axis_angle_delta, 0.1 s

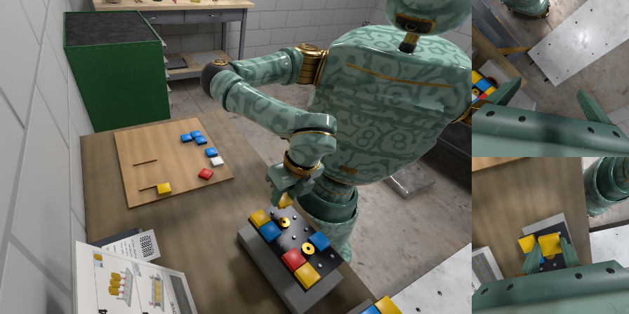R 474 -165 162, -9 -8 -99, -76 64 2, 37. L 506 355 257, 0 0 -100, 0 100 0, 110. Base. Camera 882 -148 625, -70 -25 -67, -40 91 7

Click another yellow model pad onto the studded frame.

right position: 2.4 4.9 0.6; rotation: 0.45 -0.55 0.71 4.2; gripper: 0.0
left position: 0.0 0.0 0.0; rotation: -0.95 0.27 -0.17 0.1
base: 0.0 0.0 0.0
